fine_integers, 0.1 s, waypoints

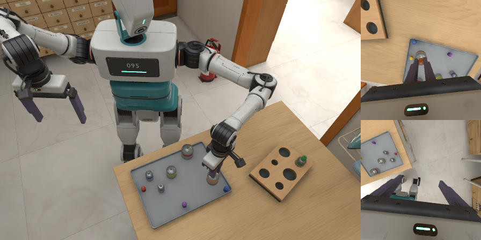R 439 -179 1230, 0 0 -100, 0 -100 0, 128. L 474 333 965, 0 1 -100, 77 -64 0, 18. Base. Camera 918 208 1871, -61 -2 -80, -4 100 1
43892,-17910,123000,-31403,-8,-1,12800,47359,33262,96550,-28422,-13304,-95,1803,0,0,0

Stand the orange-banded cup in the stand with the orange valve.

43912,-17832,122981,-31414,-5,-2,12800,45253,37883,97795,-28412,-13317,-30,0,-15,3,4
